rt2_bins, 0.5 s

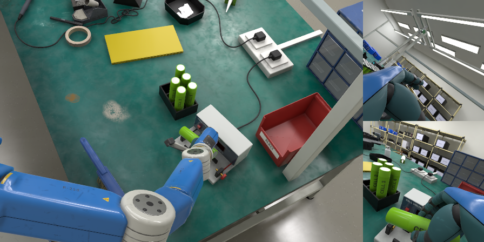R 597 -470 110, 23 34 -91, 95 -28 14, 26, tips 15 27 124, 21 68 125, 4 69 125. L 479 161 305, 61 -78 15, -74 -62 -26, 96, tips 15 12 123, 21 -106 124, 4 -106 125. Base. Camera 51 -614 1104, 50 19 -85, 48 -87 9

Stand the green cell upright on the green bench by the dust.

0 121 169 161 68 139 136 224 128 128 128 128 128 128 128 128 128 128 128 128 128 128 128 0 128 128 128 128 128 128 128 128 128 128 128 128
